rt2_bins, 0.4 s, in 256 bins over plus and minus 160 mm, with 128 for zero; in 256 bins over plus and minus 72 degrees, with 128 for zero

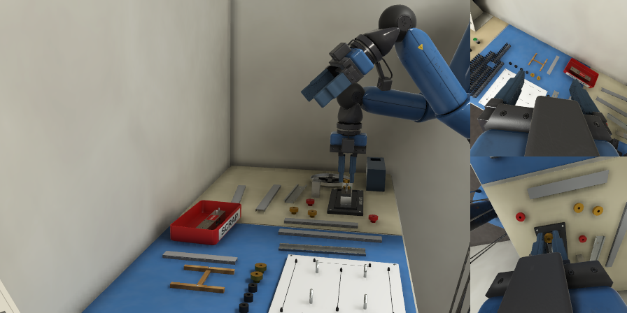R 452 51 113, 0 0 -100, 99 11 0, 18. L 480 409 371, 68 33 -66, 44 -90 0, 94. Base. Camera 266 1574 497, 31 -93 -21, -95 -32 0

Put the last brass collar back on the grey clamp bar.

0 133 82 122 128 128 128 255 128 128 128 128 128 128 1 128 128 128
